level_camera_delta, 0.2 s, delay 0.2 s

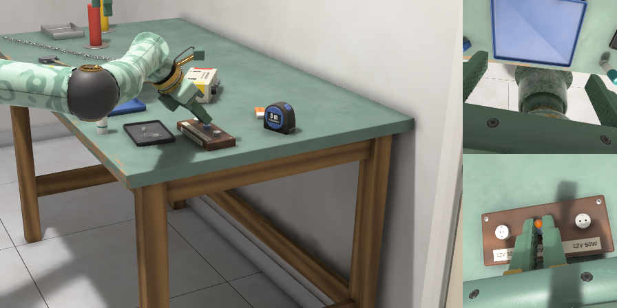R -55 531 1514, 55 77 34, 53 -1 -85, 8. L -312 332 1752, 0 100 0, 39 0 -92, 110. Camera 581, 0 38 93, 100 -1 0

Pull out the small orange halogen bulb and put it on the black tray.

R500477500500500500497 L500500500500500500500
